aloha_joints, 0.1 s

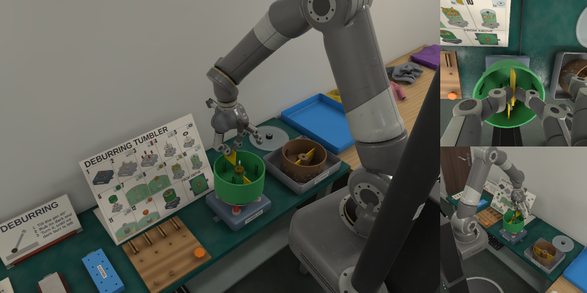R joints -12 24 2 114 -23 49 92, 535 92 1044, 2 -10 -100, 13 -99 10, 0, tips 0 -12 175, 30 95 176, 0 8 177, -30 96 176. Torso joints 867. Base. Camera -245 574 1812, 67 -38 -64, -49 -87 -1
[-0.215, 0.427, 0.040, 1.995, -0.397, 0.855, 1.598, 0.00, 0.000, -0.012, 0.175, 0.030, 0.095, 0.176, 0.000, 0.008, 0.177, -0.030, 0.096, 0.176, 0.867, 0.000, 0.000, 0.000]

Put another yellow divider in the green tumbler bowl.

[-0.219, 0.454, 0.036, 2.000, -0.391, 0.814, 1.618, 0.00, 0.000, 0.012, 0.162, 0.030, 0.095, 0.176, 0.000, -0.026, 0.155, -0.030, 0.096, 0.176, 0.867, 0.000, 0.000, 0.000]
